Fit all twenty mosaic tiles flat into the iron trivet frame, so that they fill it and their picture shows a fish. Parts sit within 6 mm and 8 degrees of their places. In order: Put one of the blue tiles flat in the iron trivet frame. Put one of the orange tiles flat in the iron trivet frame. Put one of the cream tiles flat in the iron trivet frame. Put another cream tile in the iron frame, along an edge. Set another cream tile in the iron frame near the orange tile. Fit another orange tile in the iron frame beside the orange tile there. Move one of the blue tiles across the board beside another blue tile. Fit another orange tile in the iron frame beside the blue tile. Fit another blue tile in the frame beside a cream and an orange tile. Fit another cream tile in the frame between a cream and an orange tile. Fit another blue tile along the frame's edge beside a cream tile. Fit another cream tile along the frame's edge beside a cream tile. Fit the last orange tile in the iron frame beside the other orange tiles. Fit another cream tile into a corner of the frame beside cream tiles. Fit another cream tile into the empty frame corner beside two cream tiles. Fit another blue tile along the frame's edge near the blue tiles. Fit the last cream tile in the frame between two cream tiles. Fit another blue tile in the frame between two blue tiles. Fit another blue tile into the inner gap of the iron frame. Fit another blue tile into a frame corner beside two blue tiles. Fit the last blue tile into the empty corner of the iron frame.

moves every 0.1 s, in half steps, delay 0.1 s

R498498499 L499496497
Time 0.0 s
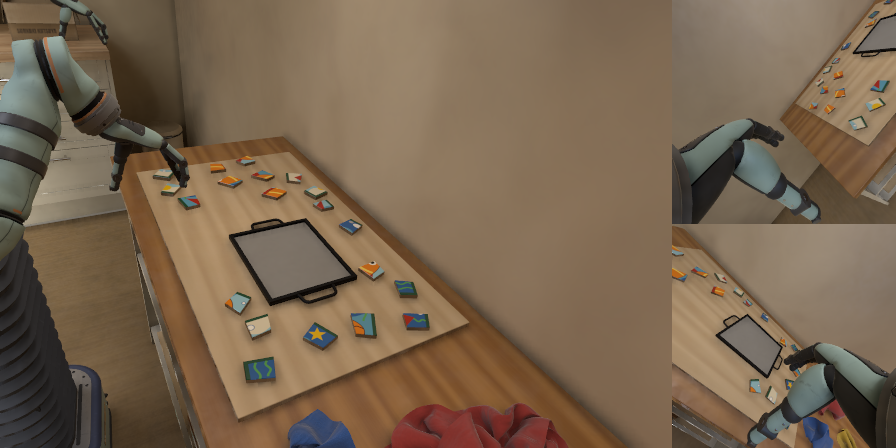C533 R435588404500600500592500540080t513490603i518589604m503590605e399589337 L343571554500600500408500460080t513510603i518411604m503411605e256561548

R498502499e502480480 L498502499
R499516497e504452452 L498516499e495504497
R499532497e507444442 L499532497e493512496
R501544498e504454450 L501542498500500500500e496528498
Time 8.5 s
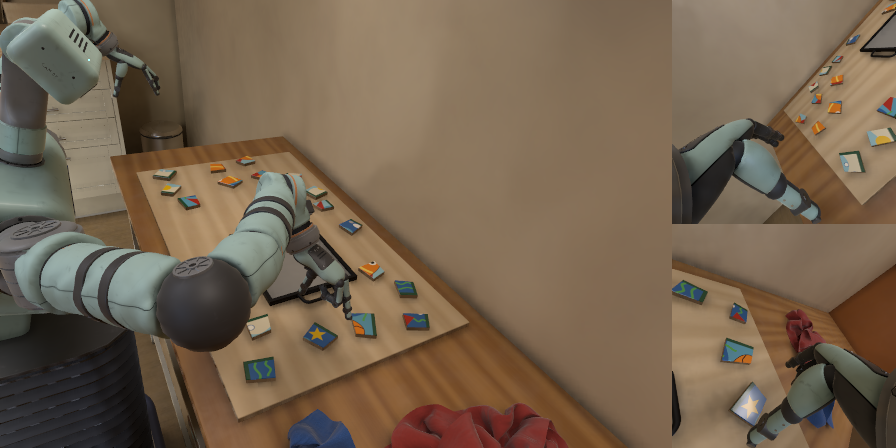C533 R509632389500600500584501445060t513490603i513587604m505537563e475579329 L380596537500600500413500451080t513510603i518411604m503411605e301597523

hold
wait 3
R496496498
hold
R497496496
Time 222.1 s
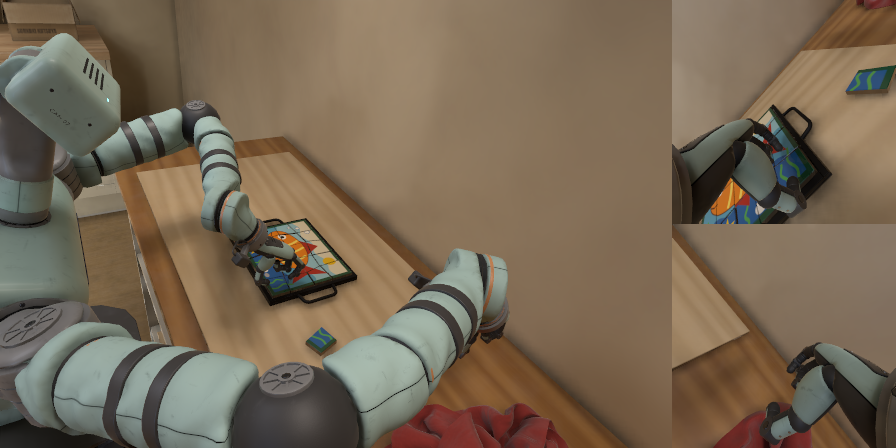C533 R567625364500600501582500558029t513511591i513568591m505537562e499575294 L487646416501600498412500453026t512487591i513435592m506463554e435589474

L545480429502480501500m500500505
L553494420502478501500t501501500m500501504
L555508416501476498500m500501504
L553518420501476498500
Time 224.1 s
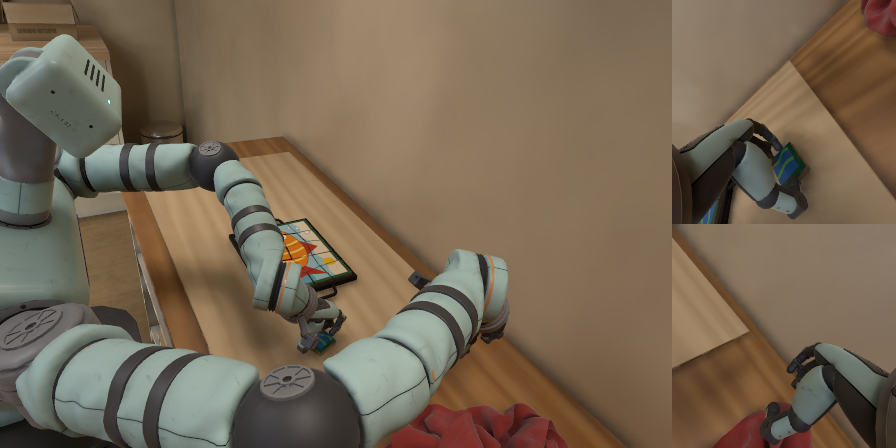C533 R567625363500600501582500558029t513511591i513568591m505537562e499575294 L509652385500600500429500430025t513487591i514436592m506464562e453591431

Li500503499
Lt500497499i500504498m500500498
Lm500500497
L497496501t500495499i501505499
Li501506499m500500497
L497494501t500494499i501507499m500500497
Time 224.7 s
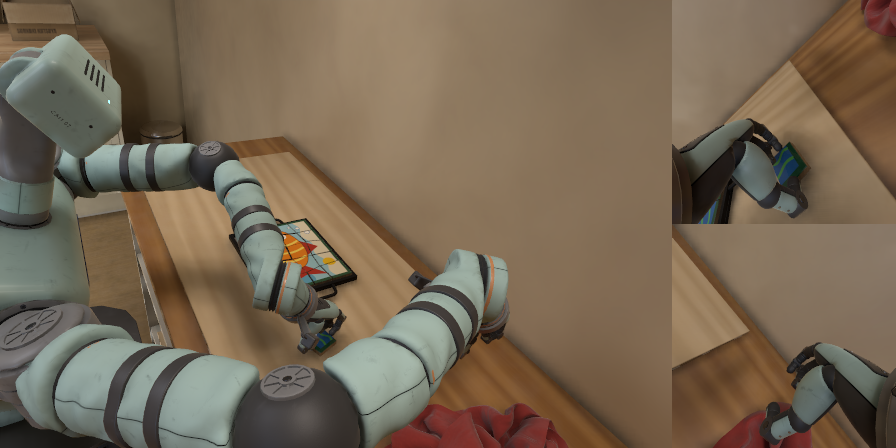C533 R567625363500600501582500558029t513511591i513568591m505537562e499575294 L509652385500600500429500430025t513487591i513436591m506464560e453591431

L497492501i501507498
L497492501
L497488501t500493498i501507498m500500497
L494482503
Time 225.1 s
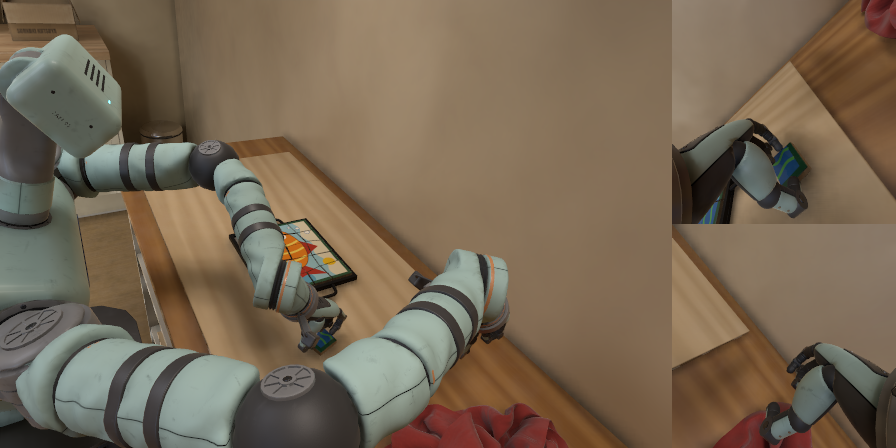C533 R567625363500600501582500558029t513511591i513568591m505537562e499575294 L509651385500600500429500430025t513487591i514436592m506464557e453591431

L489476512501508498500
L481472526501520498500
L468470546500536500500m500499498
L456470565499548502500
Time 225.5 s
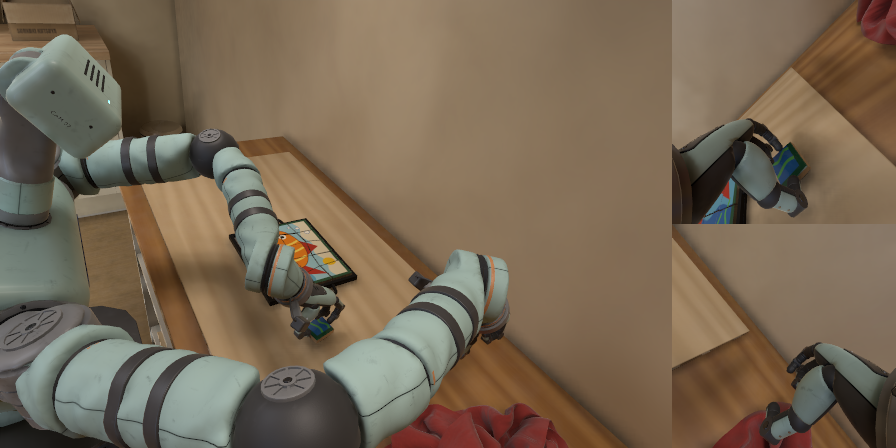C533 R567625363500600501582500558029t513511591i513568591m505537562e499575294 L507646389501600500422501438024t513487591i514435592m506464554e452588436

L451470573499554502500
L450474575500558500500
L449484577500558500500
L449492577502558501500
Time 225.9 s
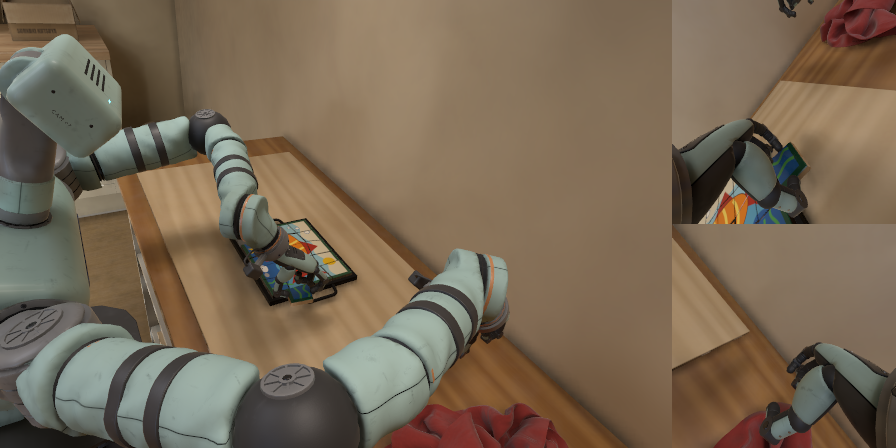C533 R567625364500600501582500558029t513511591i513568591m505537562e499575294 L496641405501600500403501475025t513487591i514435592m506463553e443589464

L449496577502558501500
L449498577499558502500
L449498577499558502500
L449498577500560500500
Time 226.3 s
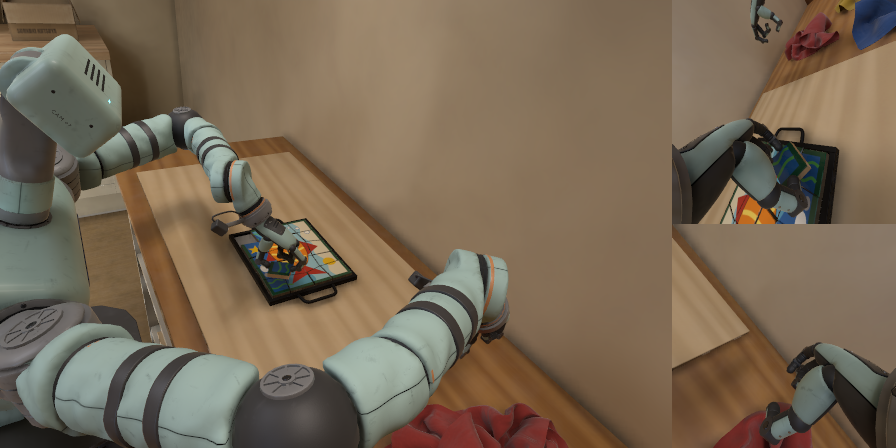C533 R567625363500600501582500558029t513511591i513568591m505537562e499575294 L485641422500600500402500519025t513487591i514435592m506463553e424597487

L452498576500560500500
L452498576499558502500
L452498576499558502500
L452498576500558500500
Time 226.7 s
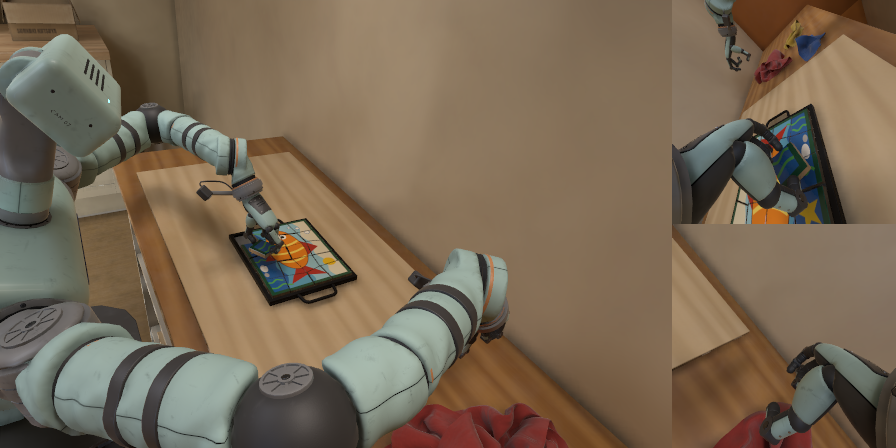C533 R567625364500600501582500558029t513511591i513568591m505537562e499575294 L475641439500600500420500560025t513487591i514435592m506463553e402601499

L453506574499556502500
L455514569499552502500
L468516551500540500500
L478514531500526500500
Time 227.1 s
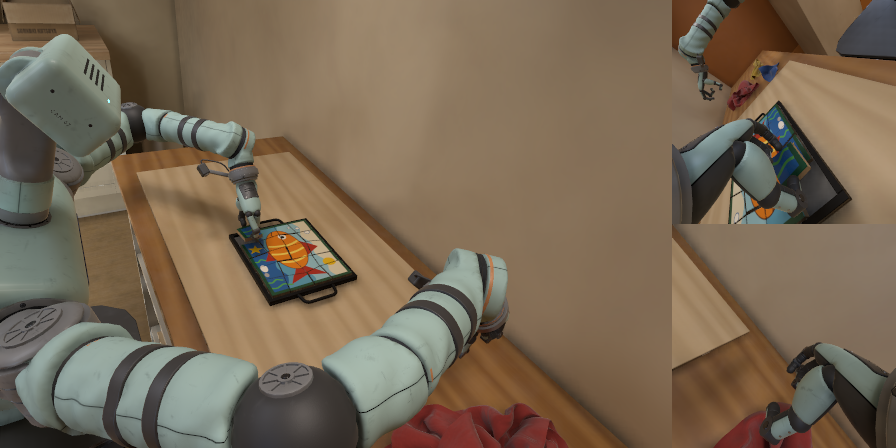C533 R567625364500600501582500558029t513511591i513568591m505537562e499575294 L465643454501600500450500587025t513487591i514435592m506463553e388603502

L488508514
hold
L498498499
hold
hold
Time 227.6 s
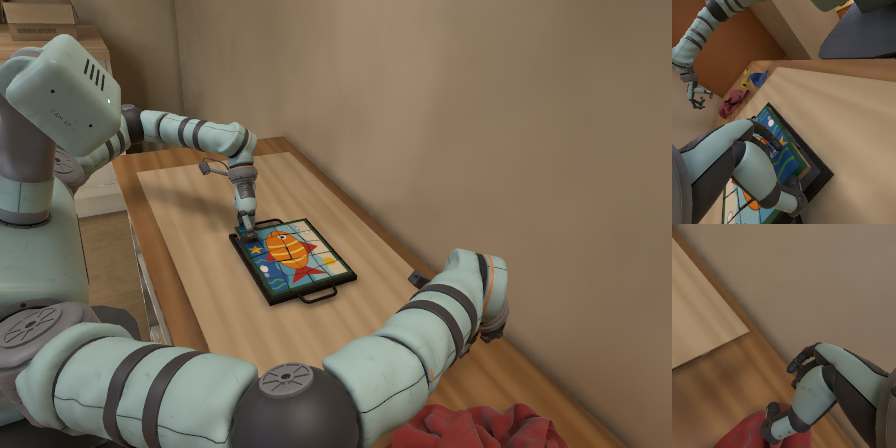C533 R567625364500600501582500558029t513511591i513568591m505537562e499575294 L463645457500600500457500590025t513487591i514435592m506463553e386605502

hold
L497504501497500505500
L497508501493500508500
L497508501
L497506501
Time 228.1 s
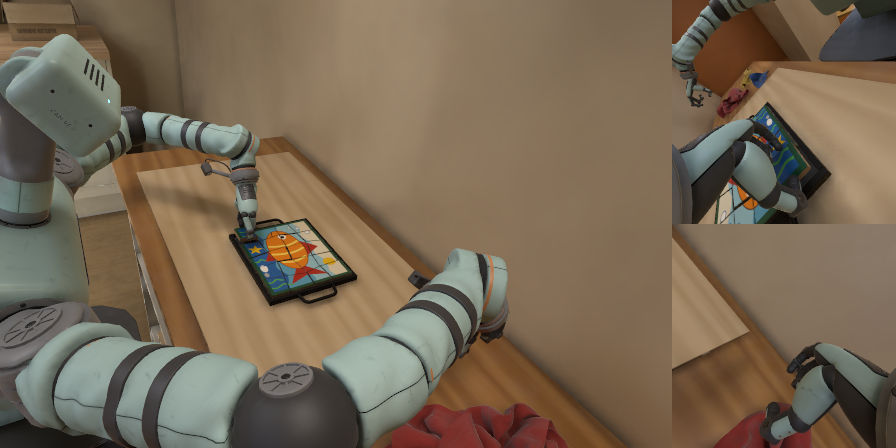C533 R567625364500600501582500558029t513511591i513568591m505537562e499575294 L463646457497600497457501590025t513487591i514435592m506463553e387605502

L498506499
L498506499
L498506499
L498504499
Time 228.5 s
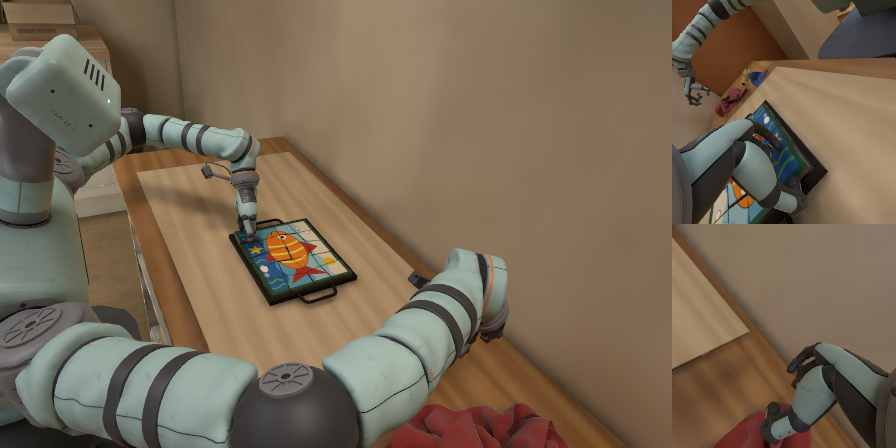C533 R567625364500600501582500558029t513511591i513568591m505537562e499575294 L463649457497600497457501590025t513487591i514435592m506463553e387607502

hold
L498498499
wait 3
Lt500496499i501506498
Lt500498500i500502500
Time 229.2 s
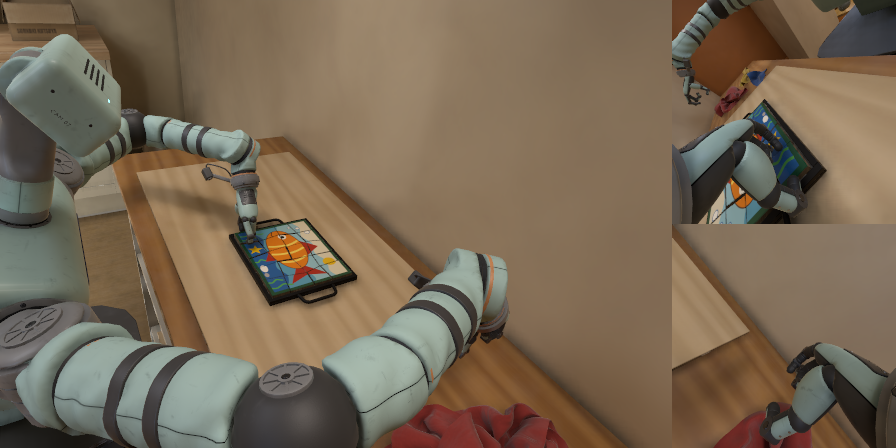C533 R567625364500600501582500558029t513511591i513568591m505537562e499575294 L463649457497600497457501590025t513487591i514435592m506463553e387607502

Lt500501500i500499500
L498490499t499501500i500498500
L495482497t499502500
L489476487t500501500i500498500m500501504
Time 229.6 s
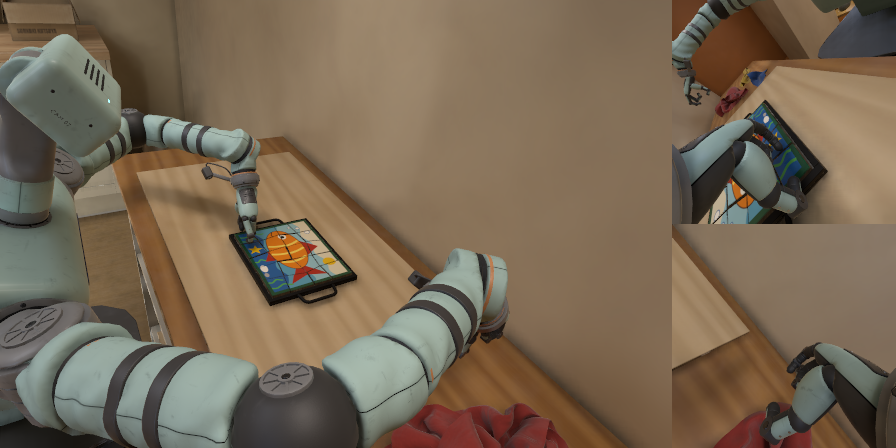C533 R567625364500600501582500558029t513511591i513568591m505537562e499575294 L463648457497600497457501590026t513487591i514434592m506463553e387607502

L481470472501502498500m500501506
L468454451503504499500i499500499m500501507
L457440433504504497500m500500505
L453434424502506496500m500500504
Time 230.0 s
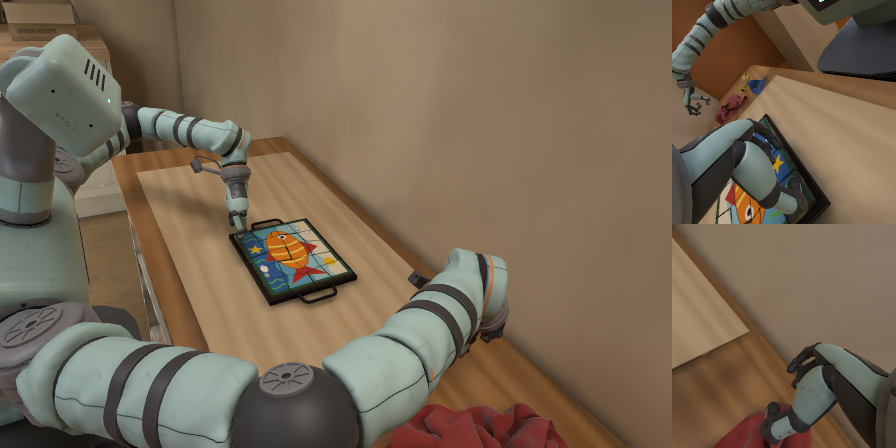C533 R567625364500600501582500558029t513511591i513568591m505537562e499575294 L458640449498600499458500591027t513488591i513433592m506464559e386603502

L453436427501508498500
L464450444
L478468465498502499500
L488484484498502499500
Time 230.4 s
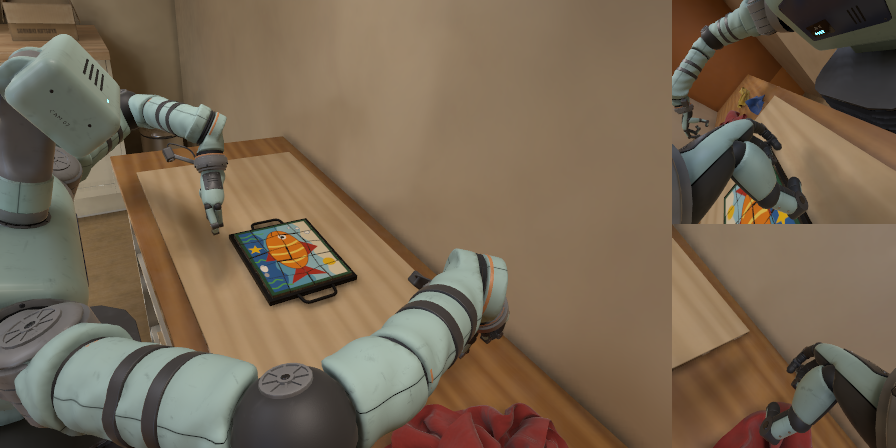C533 R567625363500600501582500558029t513511591i513568591m505537562e499575294 L450629435500600500462499592027t513488591i513434591m506464562e386596502

hold
hold
hold
hold
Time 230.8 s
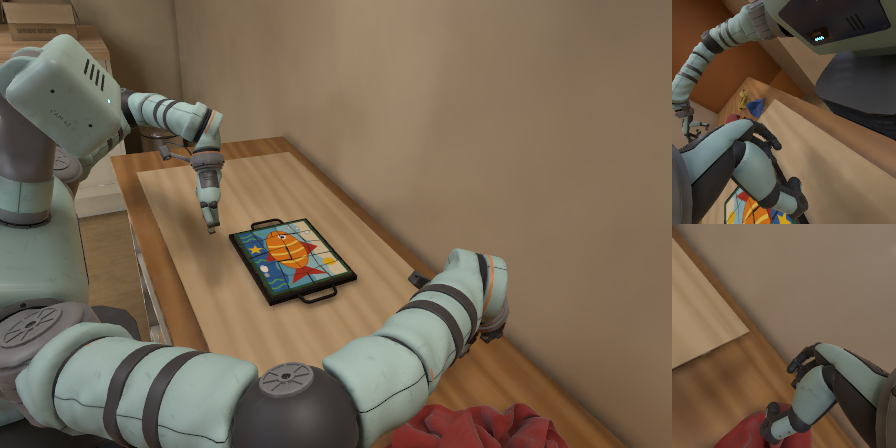C533 R567625364500600501582500558029t513511591i513568591m505537562e499575294 L449628434500600500462500593027t513488591i513434591m506464562e386595502

hold
hold
hold
hold
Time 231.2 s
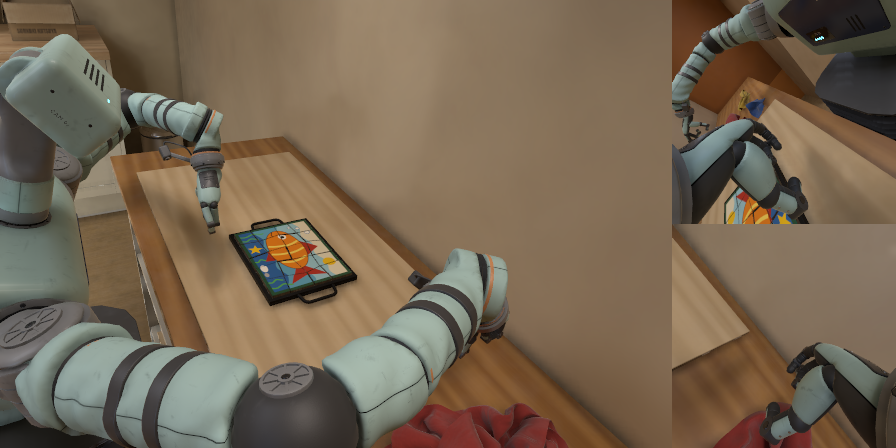C533 R567625364500600501582500558029t513511591i513568591m505537562e499575294 L449628434500600500462500593027t513488591i513434591m506464562e386595502

done
